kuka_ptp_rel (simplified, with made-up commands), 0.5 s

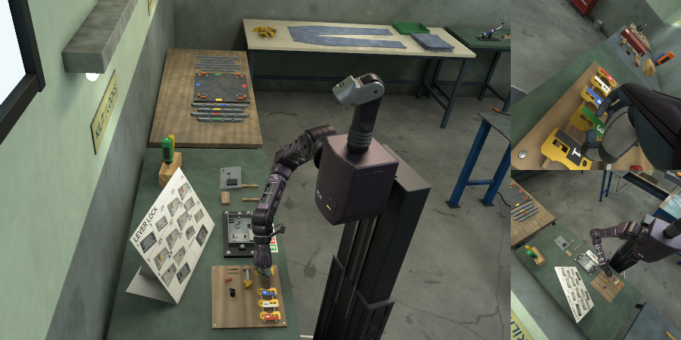R joints -9 50 -46 112 52 -36 -41, 228 -120 35, 0 0 -100, 26 97 0, 12, tips 14 22 91, 15 56 92, 5 36 55, -8 34 49, -18 34 45. Torso joints 928. Base. Camera 721 871 1270, -32 -75 -58, -94 34 7

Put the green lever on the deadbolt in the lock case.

PTP_REL {A1 1.60, A2 16.54, A3 -0.03, A4 -8.82, A5 43.63, A6 5.51, A7 -37.58}
GRIP(0.0)
SET_middle({middle_x 0.0, middle_y 1.0, middle_z -1.3})
SET_little({little_x -0.3, little_y 0.9, little_z -1.1})
